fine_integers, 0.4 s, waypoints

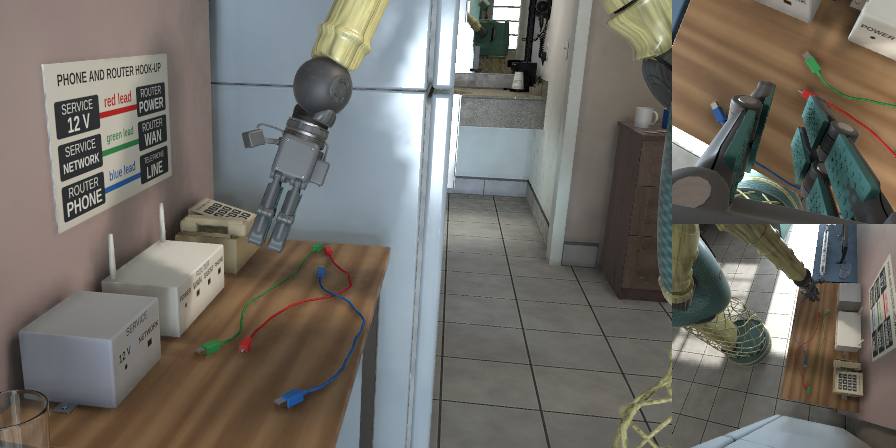R 733 -133 191, 34 21 -92, -5 -97 -24, 27. Base. Camera 703 844 490, -7 -96 -28, -100 6 2
73309,-13316,19108,-28685,1370,-4871,2735,0,0,0

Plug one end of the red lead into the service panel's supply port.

75961,-14657,15427,-29300,-8083,-3717,2735,9,0,-1
